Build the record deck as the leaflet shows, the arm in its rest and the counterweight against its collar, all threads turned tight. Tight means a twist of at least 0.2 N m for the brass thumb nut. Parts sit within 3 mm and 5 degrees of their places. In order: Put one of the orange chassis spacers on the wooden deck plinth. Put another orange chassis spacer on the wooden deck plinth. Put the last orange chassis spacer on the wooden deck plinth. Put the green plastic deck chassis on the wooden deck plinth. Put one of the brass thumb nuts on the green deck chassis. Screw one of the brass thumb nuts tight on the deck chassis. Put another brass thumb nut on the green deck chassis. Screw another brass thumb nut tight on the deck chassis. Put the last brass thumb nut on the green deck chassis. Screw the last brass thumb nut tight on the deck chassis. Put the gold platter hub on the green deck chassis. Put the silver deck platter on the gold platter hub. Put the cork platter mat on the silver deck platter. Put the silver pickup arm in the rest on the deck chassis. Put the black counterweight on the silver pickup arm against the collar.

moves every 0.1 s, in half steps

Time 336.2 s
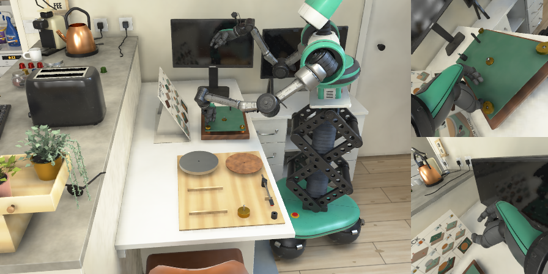C529 R508663803432565465454500589020t514523624i515571626m507544574r490540566l478539559e605699805 L501739717499600501471501404034t505474622i524425625m506425625r490460566l478461559e565690659

L506502464t514501502
L491502463t511508502
L479504470t507514503
L473502479t501518503
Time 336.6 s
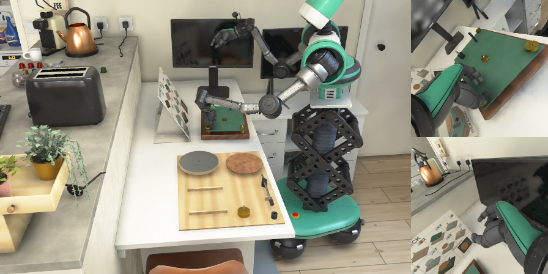C529 R508663803432564465454499589020t514523624i515571626m507544574r490540566l478539559e605699805 L500739711500600501472501404030t525470622i524425625m506425625r490460566l478461559e565689656

L478504480t497517503
L486502481t496512501
L494500487t493502500
L499498494t493497499
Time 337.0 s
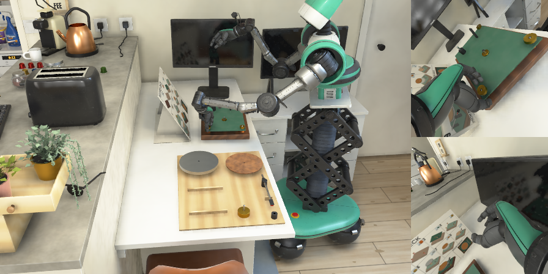C529 R508663803432565465454499589020t514523624i515571626m507544574r490540566l478539559e605699805 L497740707500600501472501404047t521487625i524425625m506425625r490460566l478461559e564687657

hold
hold
L505498511t499498500
L507496519
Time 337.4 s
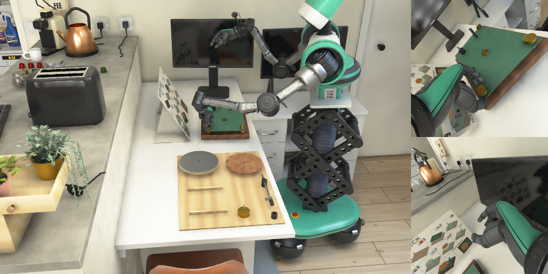C529 R508663803432564465454499589020t514523624i515571626m507544574r490540566l478539559e605699805 L497740708500600501472501404043t515483624i524425625m506425625r490460566l478461559e564688657

L500498523
L490498522
L492498529
L502500534
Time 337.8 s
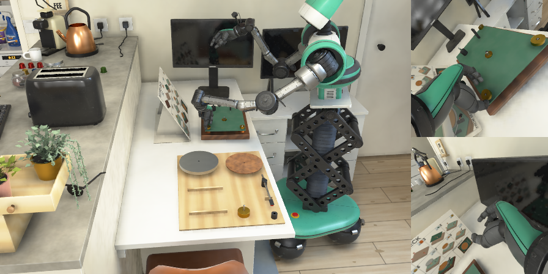C529 R508663803432565465454499589020t514523624i515571626m507544574r490540566l478539559e605699805 L496740712500600501472501404048t515488624i524425625m506425625r490460566l478461559e563687660

L512498535t500493500
L521498530t502488500
L527500516t506484500
L530500503t511483500
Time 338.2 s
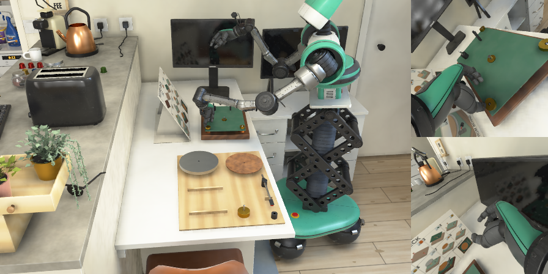C529 R508663803432565465454499589020t514523624i515571626m507544574r490540566l478539559e605699805 L499739718499600501471501404045t505485624i524425625m506425625r490460566l478461559e564688661

L526500484t514489500
L517502471t516495500
L501502464t509502500
L489502467t504506501
